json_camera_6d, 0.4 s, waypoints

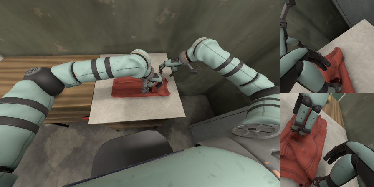R 147 -113 531, -5 47 88, -94 -33 13, 42, tips 12 12 105, 18 66 105, 3 67 105. L 65 -28 483, -10 50 86, -91 31 -29, 42, tips 13 -12 104, 17 -67 105, 4 -66 105. Base. Head -14 52. Camera 485, 4 -47 -88
{"right": {"position": [0.147, -0.113, 0.531], "rotation": [-0.349, 0.817, -0.459, -0.936, -0.329, 0.126], "gripper": 0.042, "thumb": [0.012, 0.012, 0.105], "index": [0.018, 0.066, 0.105], "middle": [0.003, 0.067, 0.105]}, "left": {"position": [0.065, -0.028, 0.483], "rotation": [0.409, 0.808, -0.424, -0.906, 0.307, -0.290], "gripper": 0.042, "thumb": [0.013, -0.012, 0.104], "index": [0.017, -0.067, 0.105], "middle": [0.004, -0.066, 0.105]}, "base": [0.000, 0.000, 0.000], "head": [-0.243, 0.908]}

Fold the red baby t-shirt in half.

{"right": {"position": [0.158, -0.111, 0.555], "rotation": [-0.021, 0.881, -0.473, -0.996, -0.059, -0.066], "gripper": 0.042, "thumb": [0.012, 0.012, 0.104], "index": [0.017, 0.067, 0.105], "middle": [0.003, 0.067, 0.105]}, "left": {"position": [0.163, -0.015, 0.505], "rotation": [-0.011, 0.879, -0.476, -0.997, -0.048, -0.067], "gripper": 0.042, "thumb": [0.013, -0.012, 0.104], "index": [0.017, -0.067, 0.105], "middle": [0.004, -0.067, 0.105]}, "base": [0.000, 0.000, 0.000], "head": [-0.243, 0.907]}
